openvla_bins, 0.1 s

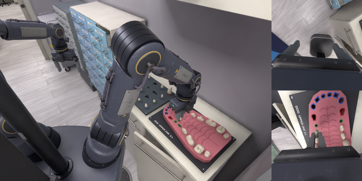R 203 119 728, 4 74 67, 86 -36 36, 10. L -385 -121 911, 4 75 66, 99 4 -11, 110. Base. Camera 1454, -4 -75 -66

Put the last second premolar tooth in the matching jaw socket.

130 132 130 128 128 128 1 128 128 128 128 128 128 255 128 128 128
